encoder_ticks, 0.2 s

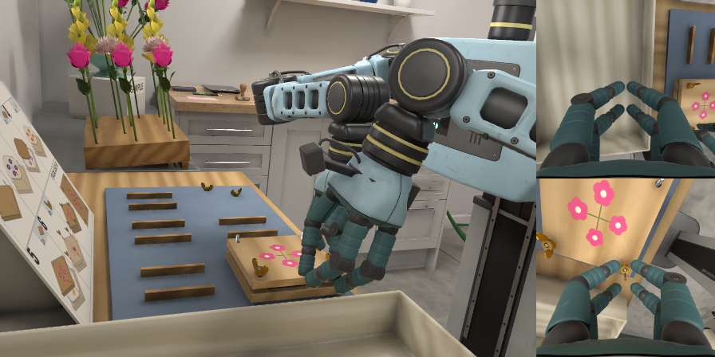R joints 74 11 -82 110 -103 100 76, 334 41 89, 0 0 -100, -94 -34 0, 13, tips 18 -15 131, 19 14 131, -19 15 131, -19 -14 131. L joints 57 66 -50 127 -106 89 -35, 449 224 146, 31 -13 -94, -2 -99 13, 2, tips 19 9 131, 19 -9 131, -19 -9 131, -19 9 131. Torso joints 648. Base. Camera 674 623 376, -34 -90 -28, -94 33 9
2891,2179,1119,3296,872,3182,2909,13,18,-15,131,19,14,131,-19,15,131,-19,-14,131,2692,2800,1482,3495,847,3057,1645,2,19,9,131,19,-9,131,-19,-9,131,-19,9,131,648,0,0,2048

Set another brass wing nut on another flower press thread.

2927,2293,1141,3397,919,3173,2985,13,18,-15,131,19,14,131,-19,15,131,-19,-14,131,2694,2798,1482,3495,847,3059,1647,1,19,9,131,19,-9,131,-19,-9,131,-19,9,131,647,0,0,2048
